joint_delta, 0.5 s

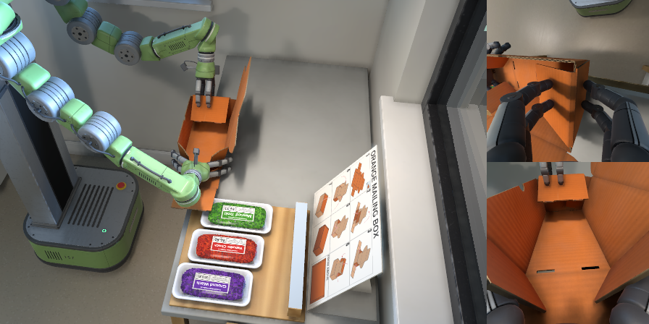R joints 18 42 13 18 102 -120 18, 611 -139 812, 1 91 -42, 100 -2 -1, 126, tips 19 -100 127, 18 100 130, -18 97 132, -18 -98 132. L joints 0 18 32 66 87 -148 -17, 581 90 873, 2 -42 -91, -3 91 -42, 46, tips 19 31 147, 18 -31 147, -18 -30 146, -18 31 147. Torso joints 653. Base. Camera 888 -1263 2104, -8 66 -75, 99 13 1

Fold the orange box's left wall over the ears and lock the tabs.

R499566423480501503464500t500502502i500501499m500493504r500506503 L468510491498440492511499t500501500i500501500m500500500r500501500 B500500500
